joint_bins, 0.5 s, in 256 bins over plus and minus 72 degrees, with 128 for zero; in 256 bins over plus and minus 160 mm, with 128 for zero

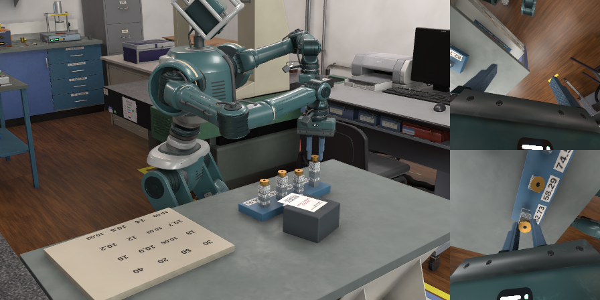R joints 81 32 -76 92 -97 99 143, 490 -130 127, 0 1 -100, -99 -12 0, 23. L joints 110 48 -95 118 -74 92 -110, 381 169 210, 0 0 -100, 0 100 0, 110. Torso joints 400. Base. Camera 879 -1665 678, -39 86 -32, 91 41 -1

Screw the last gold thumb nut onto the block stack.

129 128 127 128 128 127 154 90 128 128 128 128 128 128 128 255 128 128 128 128
